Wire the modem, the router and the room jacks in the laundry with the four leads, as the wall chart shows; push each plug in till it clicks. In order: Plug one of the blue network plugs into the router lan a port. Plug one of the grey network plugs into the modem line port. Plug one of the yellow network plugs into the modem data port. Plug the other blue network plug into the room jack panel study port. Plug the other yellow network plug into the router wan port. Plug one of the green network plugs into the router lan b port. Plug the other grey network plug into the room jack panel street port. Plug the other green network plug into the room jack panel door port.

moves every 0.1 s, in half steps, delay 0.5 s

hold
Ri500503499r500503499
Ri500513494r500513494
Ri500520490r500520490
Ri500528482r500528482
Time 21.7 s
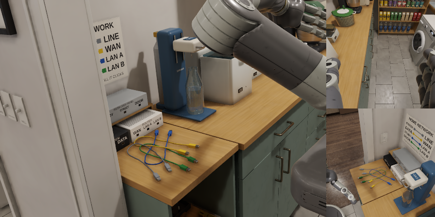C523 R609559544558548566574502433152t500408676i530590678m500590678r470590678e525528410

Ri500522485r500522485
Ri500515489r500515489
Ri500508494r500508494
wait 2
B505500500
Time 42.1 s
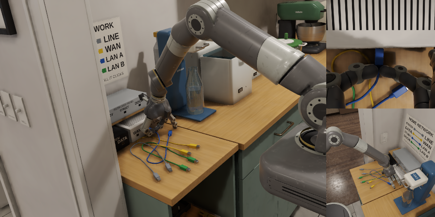C523 R469663570480595526570495571001t500484658i530598675m500508660r470599675e524536487

R503496499t500492502i500516490m500514501r500522485
R503498497t500492502i500515489r500521485
R506498496t500498500i500510492m500504501
R510480491500494500500t500495499m500505500
R515462487500488500500t500497499
R522456479500478500500
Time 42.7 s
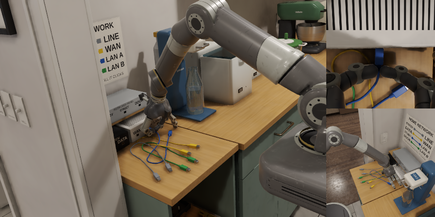C523 R469662570480594527570495571008t500481658i530612667m500513659r470607670e525535486

R529464469499468497500
R532480466499464497500
R531494464498464499500
R531500464498464499500
R531500464498464499500
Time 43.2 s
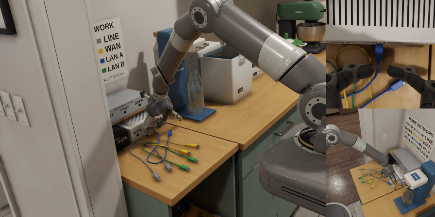C523 R472657567478594526565495576026t500474658i530625657m500523660r470625657e531528486

R531498464500462500500
R531500464500464500500
R531500465498464499500
R529500465498464499500
R523500462498464499500
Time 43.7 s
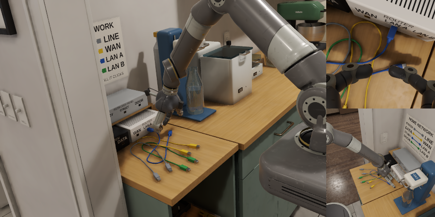C523 R480653557472594517535494593027t500474658i530625657m500524660r470625657e545519489

R516502459498464499500
R503502458498464499500
R494502458500464500500
R491504457500464500500
R487504455500464500500e509506509
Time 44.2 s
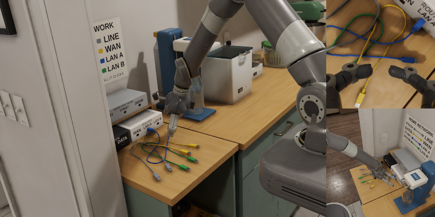C523 R488653547468595507501493600027t500474658i530625657m500524660r470625657e557515493

R487502455501464498500e508506508
R487502455501464498500e504504506
R488502453498464499500e499504506
R487504455498464499500
R486502457500464500500
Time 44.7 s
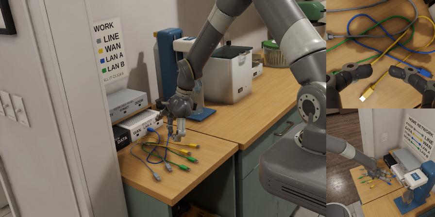C523 R488654535468595496466492594027t500474658i530625657m500524660r470625657e562515494

R487502455500464500500
R486502452500464500500
R485502454500464500500
R485502454500464500500
R487502455500464500500
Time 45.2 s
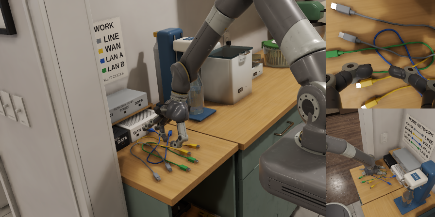C523 R485654522472595486435492576027t500474658i530625657m500524660r470625657e561517496

R487502455500464500500
R487502455500464500500
R485504454500464500500
R485504454500464500500
R485502454500464500500
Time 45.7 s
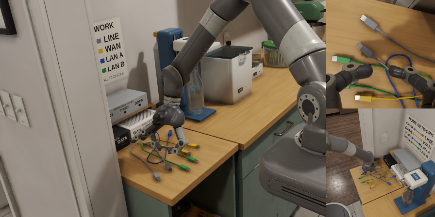C523 R481655509478595478413491549027t500474658i530625657m500524660r470625657e558518496

R486500457502466501500
R492500473500480500500
hold
hold
hold
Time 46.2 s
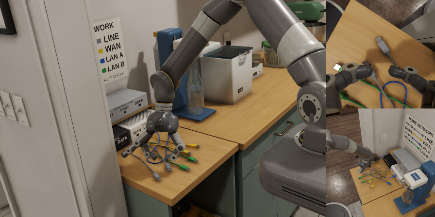C523 R477656496487595472402491515027t500474658i530625657m500524660r470625657e553521496

R489520495496500498500
R477538492495498498500
R480544496495498498500
R490538498
R499528497499500502500
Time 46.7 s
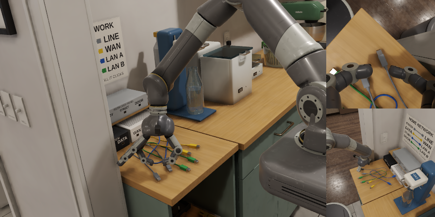C523 R476656491490595471400491503027t500474658i530625657m500524660r470625657e552521496

R500520500
hold
R499504502
Rt500506501m500495500
hold
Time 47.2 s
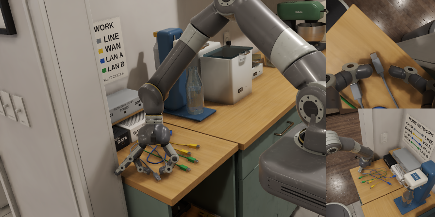C523 R472665490492594467400493502027t500474658i530625657m500524660r470625657e546530500

Rm500495500
Rm500495500
Rt500502501m500495500
Rt500497501m500495500
Rt500498500m500499499
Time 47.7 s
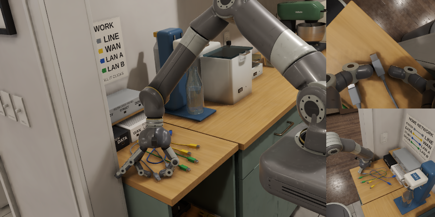C523 R472667490492594467400492502021t500477657i530625657m500521660r470625657e545531500

Rt500502498i500498502m500493496r500498501
Rt500507496i500495505m500487492r500495505
Rt500511495i500491508m500483490r500492506
R500498500i500491507m500486492r500492506
R498490499t500511496i500492506m500485493r500492506
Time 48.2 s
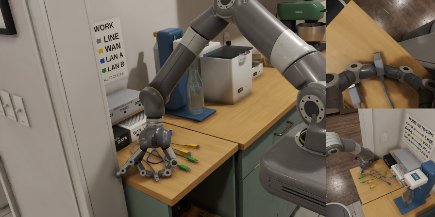C523 R472667490492594467400492502014t500479657i530625657m500516661r470625657e545531500

R500480500t500511495i500492506r500492506
R500472500t500510496i500492505m500486493r500492505
R500466500t500506498i500492505m500491496r500492505
R501462498t500504498i500494504m500493497r500492505
R500470500i500493504r500492505
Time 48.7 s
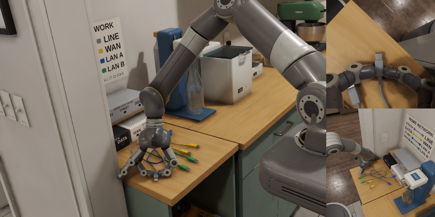C523 R472666490492594467400492502010t500481656i530615665m500513658r470616664e546530500

R501486498r500492505
R500496500i500497501r500492504
Ri500498501
R500500500i500497501
Ri500496502r500497501
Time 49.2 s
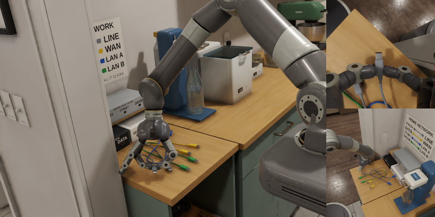C523 R472657490491594467400492502010t500481657i530605672m500514660r470604672e549525497

Re485490480
Ri500497501e473484466
Re472484464
Re474486465
Re474488465
Re473490466
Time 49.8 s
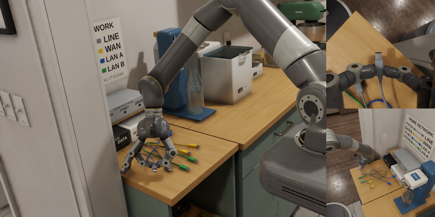C523 R472657490492594467400492502010t500481657i530598675m500514660r470595676e547524496

Re472490464
Re472492464
Re474494465
Re479496473
hold
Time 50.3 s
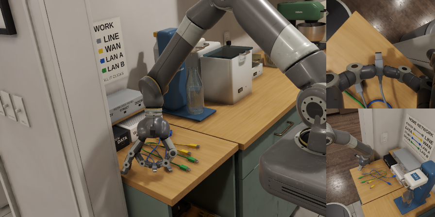C523 R472657490491594467400492502010t500481657i530595676m500514660r470594676e540520486

hold
hold
hold
hold
hold
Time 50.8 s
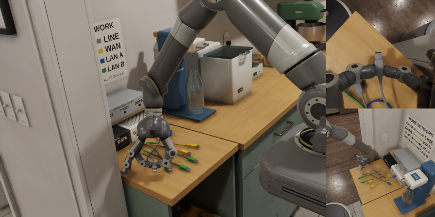C523 R472657490492594467400492502010t500481657i530595676m500514660r470594676e535519479

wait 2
R513492506500516500500
R527482514502532501500
R532478516503536499500t500506497i500499500
R531480514501536498500t500507497m500491496
R525482513500536500500t500508496m500489495
R521482516500536500500t500509495m500487493
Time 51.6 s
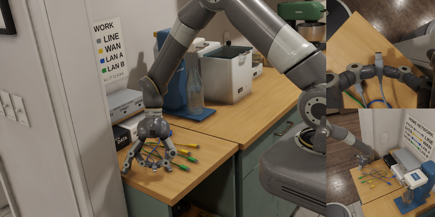C523 R472657490491594467400492504010t500481657i530595676m500514660r470594676e536518478

R516484518501536498500t500510494m500485492
R509488519503536499500t500511494m500483491
R500490520503536499500
R493490521501534498500t500512494m500482491
R486494522501534498500
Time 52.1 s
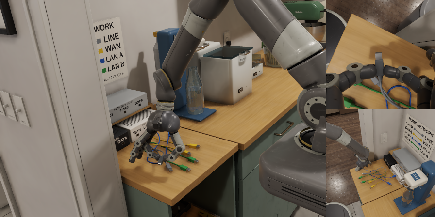C523 R480652494481594473408492538010t500481657i530594676m500514660r470594676e544510474

R477496523502536501500
R474498524502536501500
R474498524501536498500
R473498525501536498500
R472500523503536499500
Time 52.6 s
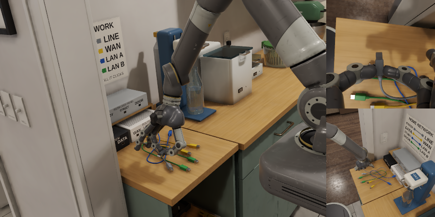C523 R480649500474595482426493567009t500481657i530594676m500514660r470594676e545507470

R471500520503536499500
R470500519503536499500
R469504517501536498500
R469506517500536500500
R468508514502536501500
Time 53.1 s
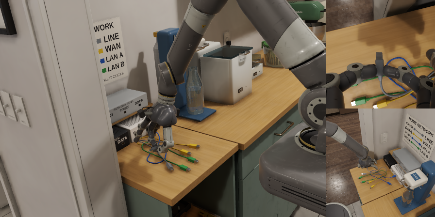C523 R473648507471595492454493588009t500482657i530594676m500514660r470594676e540508467

R467508511503534499500m500480488
R467510510501534498500
R466510513501536498500
R466510513501536498500
R465510511501536498500
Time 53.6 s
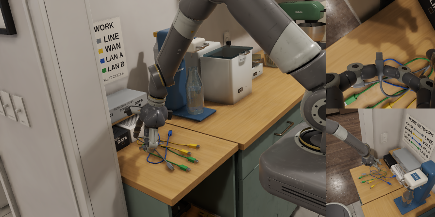C523 R465649513471596503487493599009t500482657i530594676m500514660r470594676e531512461

R465510511503536499500
R466510513501536498500
R468510514500536500500e457546464
R469512515502536501500
R469514515501536498500
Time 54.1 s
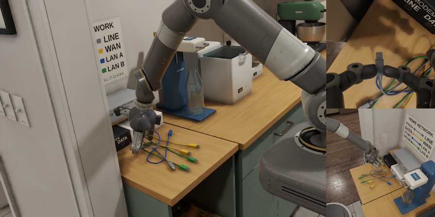C523 R455652516476596512521493597009t500482657i530594676m500514660r470594676e519520452

R470514518501534498500
R471516522500534500500
R475516522500534500500
R486510511502520501500
hold
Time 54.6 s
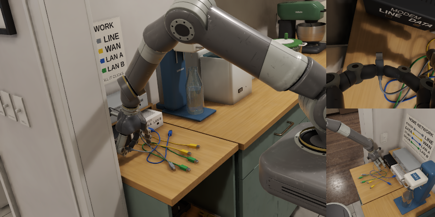C523 R446655520483597520554493584009t500482657i530594676m500514660r470594676e507533442

R500498500t500511495m500482490
Rt500507497i500499501m500488494r500499501
Rt500506498m500490496
R502500501498500499500m500490495e507488518
Re516476533
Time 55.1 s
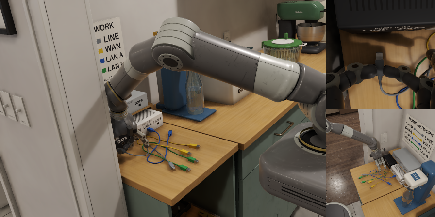C523 R440659524489597523574492567009t500482657i530594676m500514660r470594676e501543440

Ri500501500r500501499e519474537
Re519476537
Re519478537
Re520482535
Re520484535
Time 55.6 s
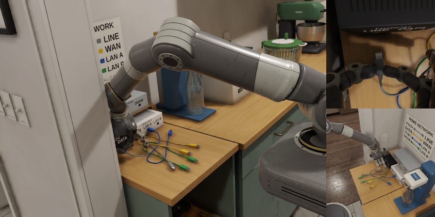C523 R440658524489597523574492567010t500481658i530593677m500514661r470593677e503541444

Re518486534
Re518486534
hold
R500500500e506496511
hold
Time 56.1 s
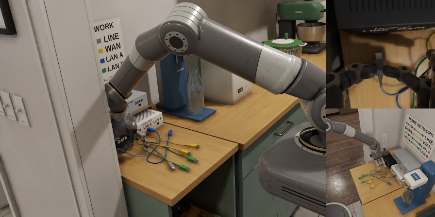C523 R440658525489597523573492567010t500481658i530595677m500514661r470594676e508536453

hold
hold
R490510507497500503500
R480518515494500504500
R478518521t500507496m500489494
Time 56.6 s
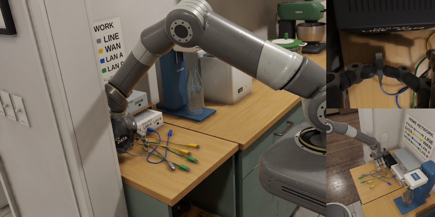C523 R440658524489597523573492567010t500481658i530595677m500514661r470594676e510534459

R477510518497500501500t500506497m500490495
R481504513t500507496m500489494
R484504512t500508496m500487493
R489504510499502502500t500509495m500485492
R490500507501504503500t500510495m500483491
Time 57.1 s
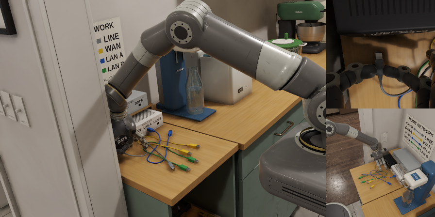C523 R437661527488597520574495568010t500481658i530595677m500514661r470595676e509538462

R489502506501506503500t500511494m500482489
R489502504499508502500t500513493m500480488
hold
hold
hold
